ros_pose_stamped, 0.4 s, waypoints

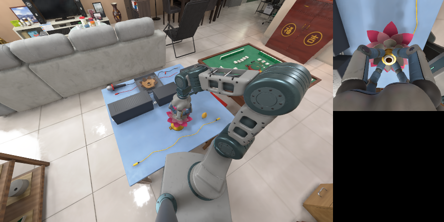R 397 145 167, 0 0 -100, -100 9 0, 32, tips 0 -25 157, 27 0 157, 0 26 157, -24 0 157. Base. Head 8 56. Camera 11 173 746, 55 8 -83, 14 -99 0
pose: {position: {x: 0.3973, y: 0.1449, z: 0.1670}, orientation: {x: 0.675, y: -0.738, z: -0.001, w: 0.000}}
gripper: {position: 0.0322}
thumb: {thumb_x: 0.0000, thumb_y: -0.0251, thumb_z: 0.1566}
index: {index_x: 0.0270, index_y: 0.0000, index_z: 0.1568}
middle: {middle_x: 0.0000, middle_y: 0.0262, middle_z: 0.1568}
ring: {ring_x: -0.0243, ring_y: 0.0000, ring_z: 0.1573}
base: {forward: 0.0000, left: 0.0000, turn_left: 0.000}
head: {pan: 0.138, tilt: 0.977}

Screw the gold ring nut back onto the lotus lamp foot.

pose: {position: {x: 0.3967, y: 0.1446, z: 0.1676}, orientation: {x: 0.315, y: -0.949, z: 0.000, w: -0.001}}
gripper: {position: 0.0172}
thumb: {thumb_x: 0.0000, thumb_y: -0.0064, thumb_z: 0.1479}
index: {index_x: -0.0007, index_y: 0.0000, index_z: 0.1420}
middle: {middle_x: 0.0000, middle_y: -0.0014, middle_z: 0.1421}
ring: {ring_x: 0.0024, ring_y: 0.0000, ring_z: 0.1417}
head: {pan: 0.136, tilt: 0.975}
